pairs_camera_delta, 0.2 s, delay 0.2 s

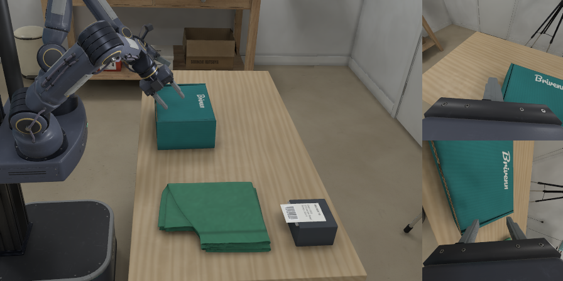R -134 -141 1579, 54 67 51, 83 -51 -22, 62. L -179 -314 1817, 70 32 64, 44 50 -74, 0. Base. Camera 926, 5 -84 -54

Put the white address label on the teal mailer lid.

R: position x=+0 y=+0 z=+0 rotation rx=-0.1 ry=+0.0 rz=+0.0 | L: position x=+0 y=+0 z=+0 rotation rx=+0.1 ry=+0.0 rz=+0.0 | base forward=+16 left=-33 turn_left=+0.4
